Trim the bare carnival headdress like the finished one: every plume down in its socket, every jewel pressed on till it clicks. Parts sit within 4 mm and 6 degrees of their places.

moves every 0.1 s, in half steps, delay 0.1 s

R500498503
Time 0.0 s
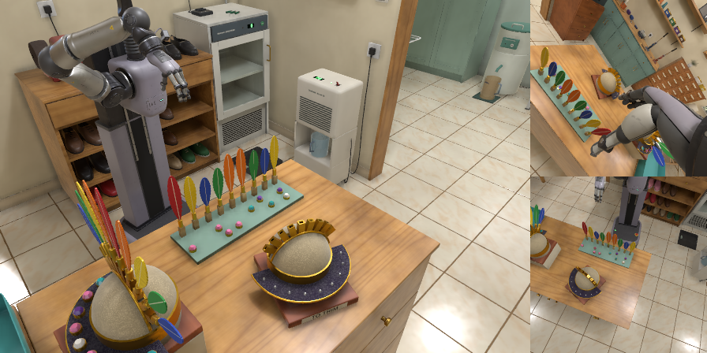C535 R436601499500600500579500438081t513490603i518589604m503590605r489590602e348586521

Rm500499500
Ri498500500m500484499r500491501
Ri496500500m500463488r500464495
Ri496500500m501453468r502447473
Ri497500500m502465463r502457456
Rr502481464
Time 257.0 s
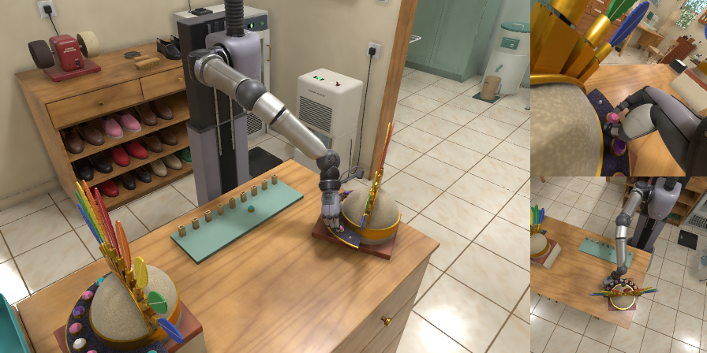C535 R553689454532594488466500406011t512522604i513554606m506537556r492535550e489608509

Rt500496500i500504500
Ri500504500
Rt501499500i500504500m500500502r500499502
Ri500502500m500499504r500499504
R499490502m500500505r500499504
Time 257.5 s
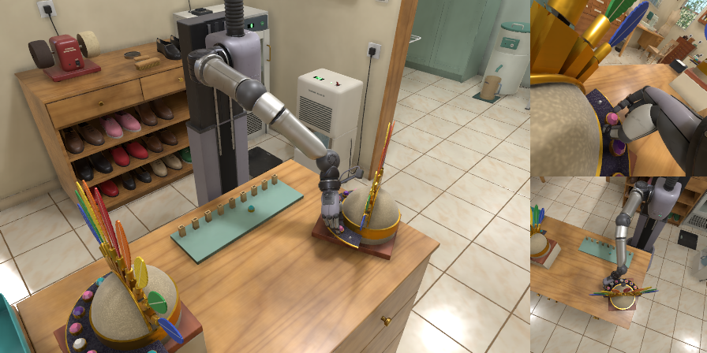C535 R553689453532594488466500406017t513519604i513560606m506537558r492534552e489608509

R499476502r500500503
R495466493r500500502
R489470478m499500501
R487480473
R491494479
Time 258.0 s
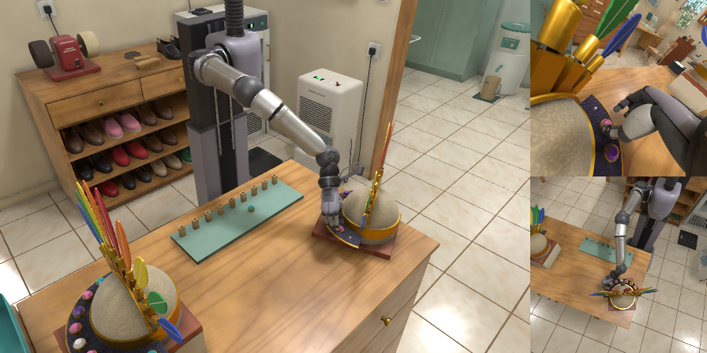C535 R551684451532594488465500406017t513519604i513560606m505537562r492534555e487605508

R496508491m500500501
R498520499
R501526503
R501534503
R501538503
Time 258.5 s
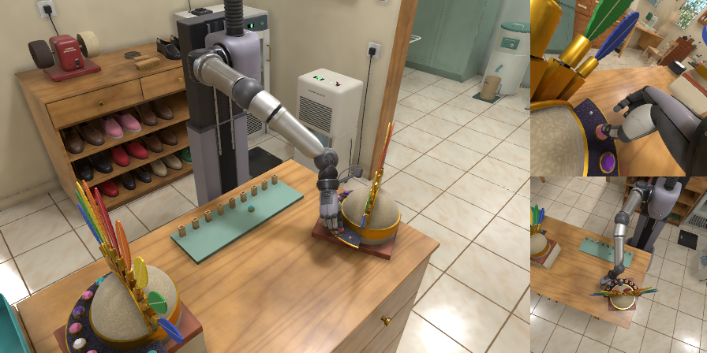C535 R551685449533594488466500406017t514519604i513560606m505537562r492534555e487607508

Rt498500501
hold
Rt496499501
hold
Rt495499501
R503530499
R503508499t495498501
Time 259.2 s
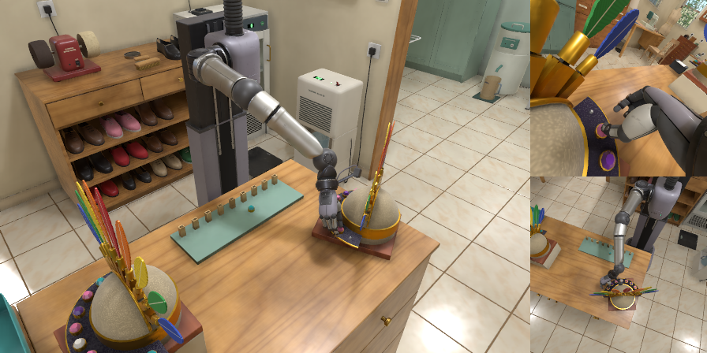C535 R550685450534593489466501406016t514520604i513560606m505537562r492534555e487608508

R496484503t494498501
R470472518499494502500
R436468539498488499500
R408482558497482496500t501500500
R394508568497482496500t503501500
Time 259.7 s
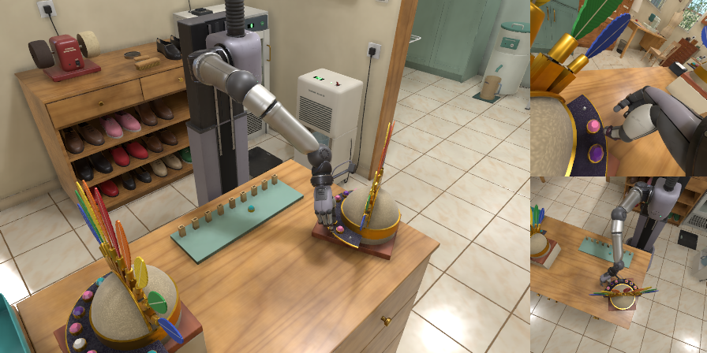C535 R543681454534594490471500404018t509518605i513560606m505537562r492534555e479595504

R392526571499480497500
R392532572502480496500
R391528573502478496500e402488475
R391524573500478496500e394498478
R391520573500478496500e391506483
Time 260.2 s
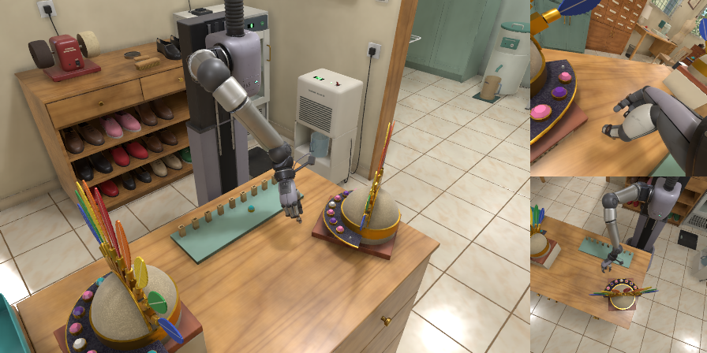C535 R519687468537593495485500401017t512519605i513560606m505537562r492534555e459589499

R393520574500478496500e390512489
R393522572500478496500e385518495
R394520571500480496500e383522503
R401520567500480496500e388524511
R412516559499482497500e393526518
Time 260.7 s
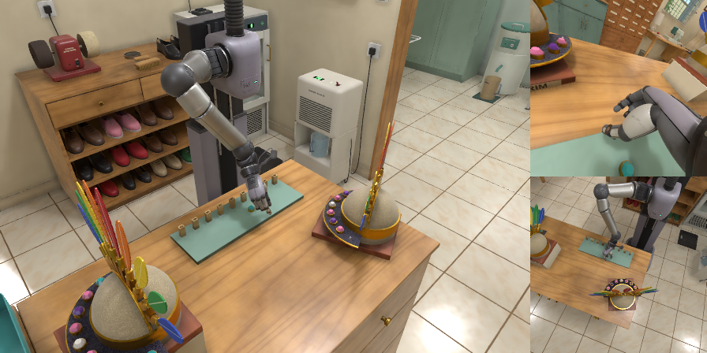C535 R497691483541591500500500400017t512519605i513560606m505537562r492534555e435592498

R428514550499486497500e410524520
R445510539499488497500
R466506525
hold
hold
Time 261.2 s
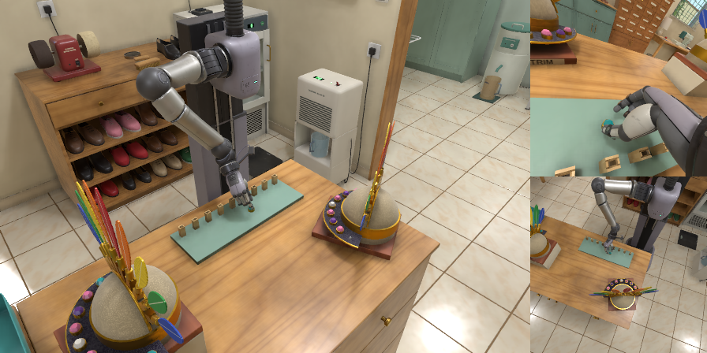C535 R486694491543590503508500400017t512519605i513560606m505537562r492534555e421596501

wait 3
R502500501
hold
R502502501
hold
hold
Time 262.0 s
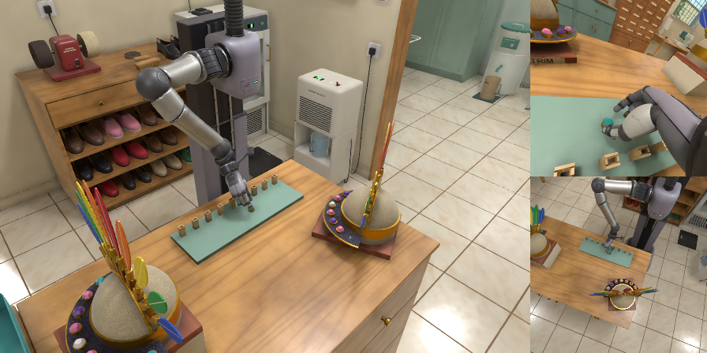C535 R486694491542590503508500400017t512519605i513560606m505537562r492534555e421596501

hold
R502510501
R501522503
R501530503
R502530501
R502520501
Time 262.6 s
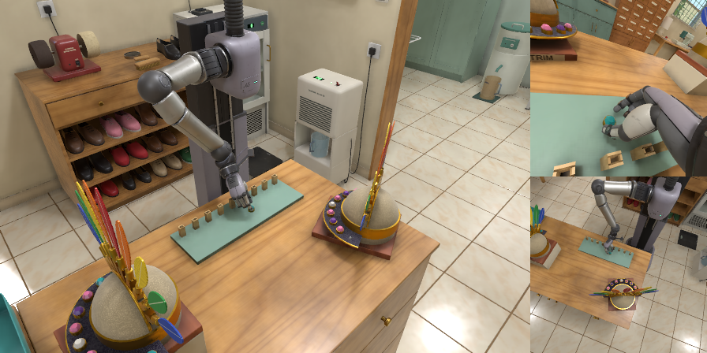C535 R486698491542591503508500400017t512519605i513560606m505537562r492534555e423599500

hold
R501502503
Rt501506500i500495500
Rt501507500i500494500
Ri500494500
